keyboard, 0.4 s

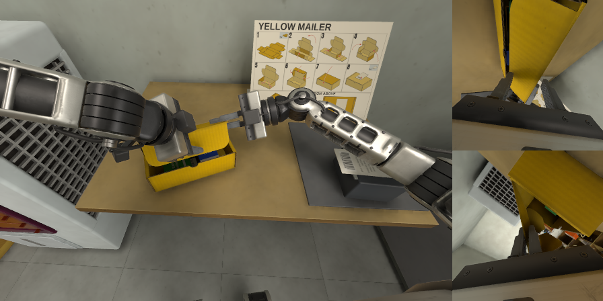R -27 319 356, -96 27 -2, 23 77 -59, 7. L -75 306 298, 29 78 56, -30 -48 82, 58. Base. Head -6 50. Camera 443, 0 77 64, 100 0 0

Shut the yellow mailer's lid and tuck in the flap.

R> x2 L> d1 s1 x30
